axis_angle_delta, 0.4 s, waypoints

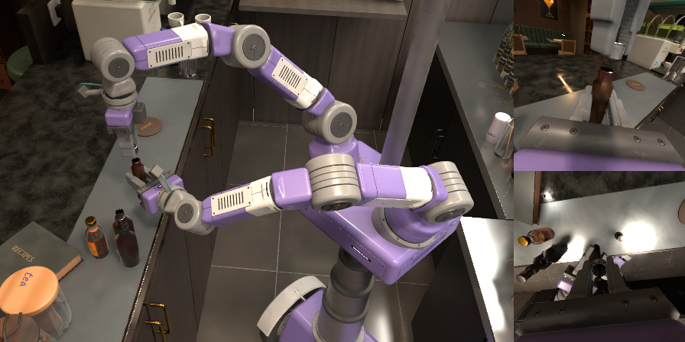R 519 -340 182, 0 0 -100, -66 -75 0, 27. L 520 -330 99, 9 -99 -14, -100 -9 0, 28. Camera 842 473 890, -48 -55 -68, -77 64 2

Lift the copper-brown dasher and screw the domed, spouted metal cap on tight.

right position: 0.1 0.1 -0.1; rotation: 0.19 0.77 0.61 0.4; gripper: 0.0
left position: 0.0 -1.8 0.1; rotation: -0.75 0.19 -0.63 0.1; gripper: 0.0
